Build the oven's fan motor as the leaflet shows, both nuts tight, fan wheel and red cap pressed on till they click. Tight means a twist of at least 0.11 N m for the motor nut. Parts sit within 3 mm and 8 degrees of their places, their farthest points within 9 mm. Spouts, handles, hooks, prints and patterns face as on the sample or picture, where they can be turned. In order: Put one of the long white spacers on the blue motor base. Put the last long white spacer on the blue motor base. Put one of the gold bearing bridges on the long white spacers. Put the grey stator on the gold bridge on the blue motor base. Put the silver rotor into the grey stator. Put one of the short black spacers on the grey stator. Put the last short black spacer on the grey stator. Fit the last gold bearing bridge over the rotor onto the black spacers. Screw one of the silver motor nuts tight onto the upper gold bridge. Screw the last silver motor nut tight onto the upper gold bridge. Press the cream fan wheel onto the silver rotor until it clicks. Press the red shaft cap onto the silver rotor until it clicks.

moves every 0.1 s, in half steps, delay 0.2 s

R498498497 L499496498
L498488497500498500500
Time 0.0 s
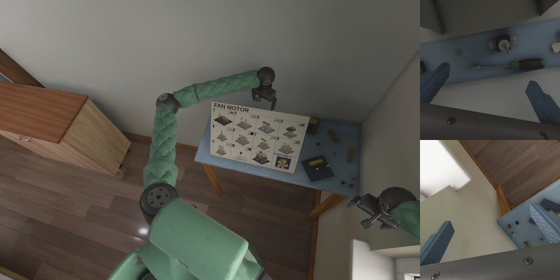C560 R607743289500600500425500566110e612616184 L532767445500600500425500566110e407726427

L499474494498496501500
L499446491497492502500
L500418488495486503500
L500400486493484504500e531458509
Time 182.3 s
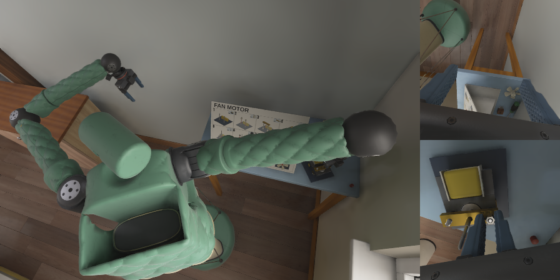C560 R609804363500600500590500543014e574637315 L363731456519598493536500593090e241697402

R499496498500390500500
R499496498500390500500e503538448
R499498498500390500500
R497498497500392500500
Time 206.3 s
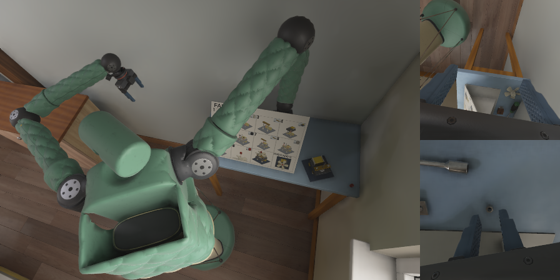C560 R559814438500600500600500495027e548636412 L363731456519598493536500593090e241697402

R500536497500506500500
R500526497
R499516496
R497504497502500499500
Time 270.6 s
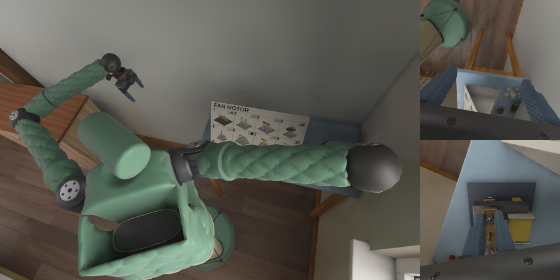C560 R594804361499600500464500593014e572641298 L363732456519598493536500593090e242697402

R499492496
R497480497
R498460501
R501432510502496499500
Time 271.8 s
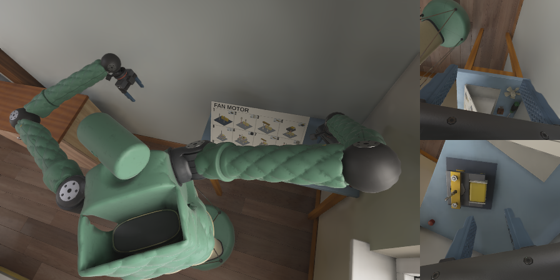C560 R600778384500600499453501588044e568636297 L363732456519598493536500593090e242697402

R499460598502488499500
R479462593502488499500
R461466590502488499500e525524555
R441470582500488500500
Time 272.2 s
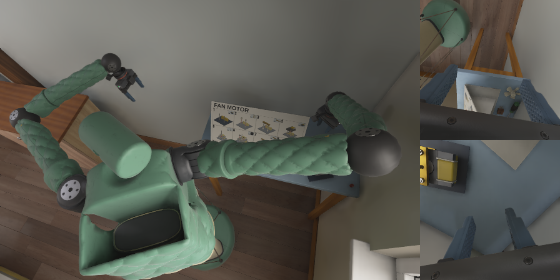C560 R602771405500600500445500584044e573639307 L363731456519598493536500593090e241697402

R423474570500488500500
R410478555500488500500
R401482541500488500500
R396484535503488500500
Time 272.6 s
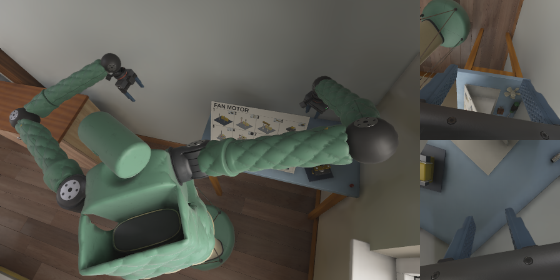C560 R589766422500600499438501578044e576642316 L363732456519598493536500593090e242697402

R396488535503488500500
R396492538500488500500
R400498543500488500500
R401502547500488500500
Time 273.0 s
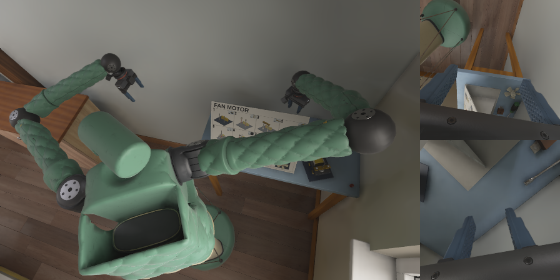C560 R567764431501600500431500573044e577641322 L363731456519598493536500593090e241697402

R402506549501488502500e528554570
R407508547501488502500
R412510545501488502500
R426510539500490500500
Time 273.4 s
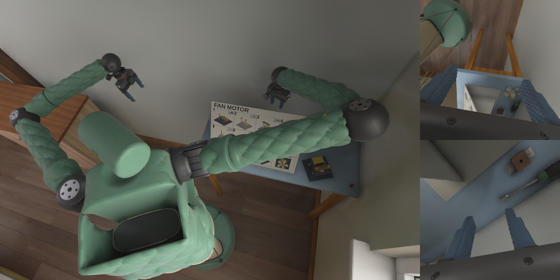C560 R547765442500600500425500566044e581647334 L363732456519598493536500593090e242697402

R441508532500492500500
R461506519
R477502509500498500500
hold
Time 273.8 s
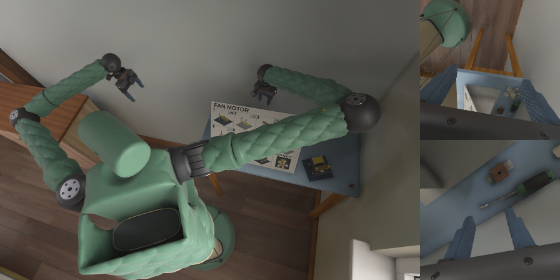C560 R533767450500600500421501561044e585658346 L363732456519598493536500593090e242697402

hold
hold
R499498498
R499498498
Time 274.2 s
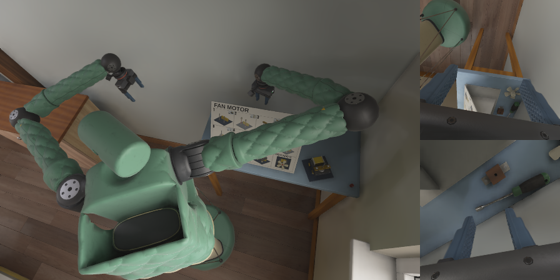C560 R531768451501600500421501561044e585660349 L363731456519598493536500593090e241697402

Re497496518
Re489476525
Re486470527
Re486468527
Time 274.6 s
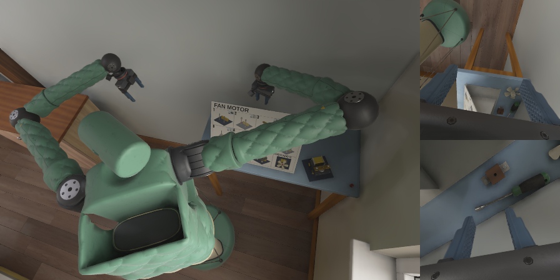C560 R531768451500600500421501561044e585659350 L363732456519598493536500593090e242697402

Re485468529
Re483468530
Re482468531
Re479466534
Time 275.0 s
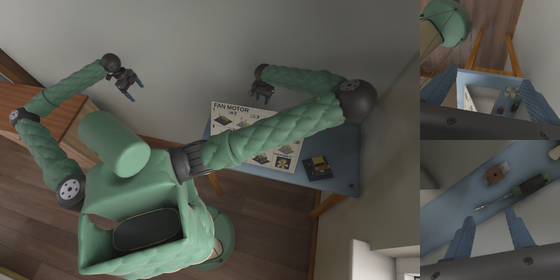C560 R531768451501600500421501561044e581649353 L363732456519598493536500593090e242697402

Re479464534
Re477466535
Re476468536
Re471464537
